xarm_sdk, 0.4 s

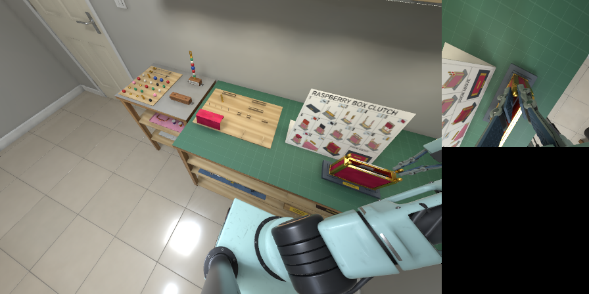R 490 -415 167, 0 0 -100, -73 -68 0, 13. Base. Camera -18 163 720, 48 21 -85, 40 -91 0
arm.set_servo_cartesian([489.8, -414.7, 166.6, 179.9, 0.2, -47.1])
arm.set_gripper_position(79)
base.move(0.0, 0.0, 0.0)

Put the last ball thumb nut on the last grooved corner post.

arm.set_servo_cartesian([490.0, -414.8, 159.1, 180.0, 0.2, -47.1])
arm.set_gripper_position(2)
base.move(0.0, 0.1, 0.0)
